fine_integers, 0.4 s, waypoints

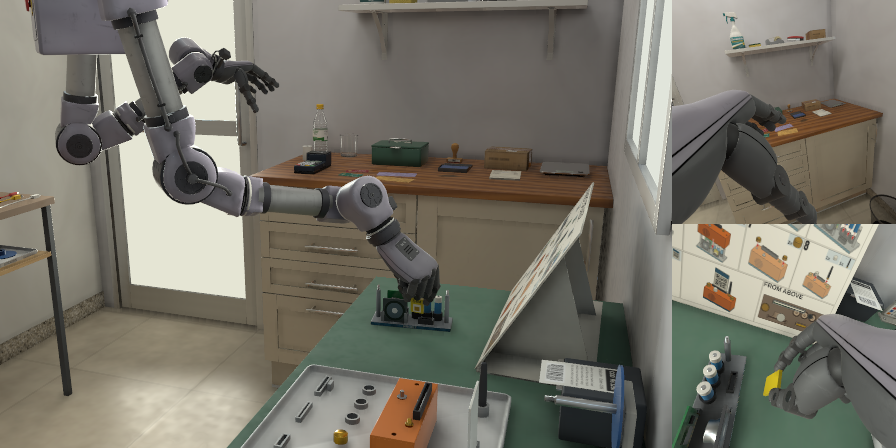R 516 -301 83, 16 24 -96, 54 -84 -12, 9, tips 14 29 124, 22 63 125, 5 45 63, -12 43 56, -28 40 51. L 438 333 419, 62 -12 -77, -64 -66 -41, 96, tips 15 13 123, 26 -106 124, 5 -107 125, -16 -106 122, -40 -102 103. Base. Camera -118 -1329 550, 40 88 -26, 91 -41 -1
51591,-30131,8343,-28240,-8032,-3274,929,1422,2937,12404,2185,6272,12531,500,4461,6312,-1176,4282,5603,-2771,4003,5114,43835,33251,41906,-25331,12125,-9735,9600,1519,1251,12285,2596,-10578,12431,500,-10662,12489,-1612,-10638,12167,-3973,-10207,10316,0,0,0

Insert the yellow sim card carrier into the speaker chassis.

55928,-27373,6211,-26889,-10204,-1864,0,1844,4740,11815,2083,4547,11922,500,4463,6303,-1163,4250,5603,-2754,4020,5118,43802,33245,41886,-25347,12143,-9732,9600,1453,1254,12304,2599,-10510,12419,500,-10666,12484,-1612,-10641,12165,-3973,-10203,10318,10,8,0
